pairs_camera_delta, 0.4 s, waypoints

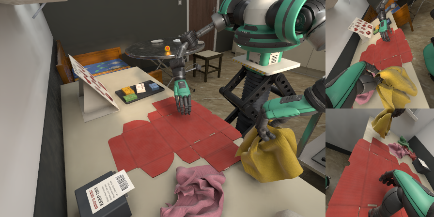R 117 -8 852, 9 84 54, 11 53 -84, 80, tips 15 0 124, 21 95 126, 4 95 125, -12 96 122, -28 97 106. L 297 67 458, 8 84 54, 77 30 -57, 0, tips 20 -62 119, 20 -75 127, 4 -41 121, -12 -52 122, -28 -54 109. Base. Camera 1298, -8 -84 -54

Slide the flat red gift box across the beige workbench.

R: position x=-17 y=+3 z=+2 rotation rx=+1.5 ry=+24.0 rz=+14.9 grip=+1 thumb thumb_x=+0 thumb_y=-1 thumb_z=+0 index index_x=+0 index_y=+0 index_z=+0 middle middle_x=+0 middle_y=-1 middle_z=+0 ring ring_x=+0 ring_y=-1 ring_z=+0 little little_x=+0 little_y=-2 little_z=+1 | L: position x=-3 y=-14 z=-7 thumb thumb_x=-1 thumb_y=-17 thumb_z=-10 index index_x=+0 index_y=+25 index_z=-7 middle middle_x=+0 middle_y=+2 middle_z=-1 ring ring_x=+0 ring_y=+0 ring_z=+0 little little_x=+0 little_y=+0 little_z=+0 | base forward=+0 left=+0 turn_left=+0.0
